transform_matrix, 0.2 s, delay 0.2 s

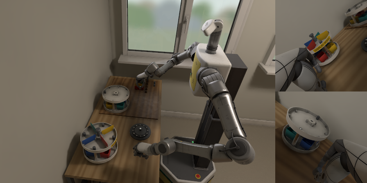R 522 -262 146, 0 1 -100, 100 0 0, 6, tips 16 34 134, 17 64 136, 7 48 68, -11 46 60. L 440 476 150, 20 -5 -98, -94 27 -21, 12, tips 16 -31 122, 18 -72 124, 7 -47 80, -11 -43 71. Base. Camera 394 1145 1129, 9 -80 -59, -99 -12 2
right matrix: 0.000 1.000 -0.003 0.522 1.000 0.000 0.005 -0.262 0.005 -0.003 -1.000 0.146; gripper: 0.006; thumb: 0.016 0.034 0.134; index: 0.017 0.064 0.136; middle: 0.007 0.048 0.068; ring: -0.011 0.046 0.060
left matrix: -0.272 -0.941 0.203 0.440 -0.962 0.268 -0.051 0.476 -0.006 -0.209 -0.978 0.150; gripper: 0.012; thumb: 0.016 -0.031 0.122; index: 0.018 -0.072 0.124; middle: 0.007 -0.047 0.080; ring: -0.011 -0.043 0.071
base: 0.000 0.000 0.000

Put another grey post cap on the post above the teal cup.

right matrix: -0.001 1.000 -0.002 0.577 1.000 0.001 0.006 -0.192 0.006 -0.002 -1.000 0.177; gripper: 0.000; thumb: 0.017 0.046 0.131; index: 0.019 0.053 0.132; ring: -0.011 0.047 0.060
left matrix: -0.273 -0.940 0.203 0.440 -0.962 0.268 -0.053 0.476 -0.005 -0.210 -0.978 0.149; thumb: 0.016 -0.030 0.122; middle: 0.006 -0.048 0.080
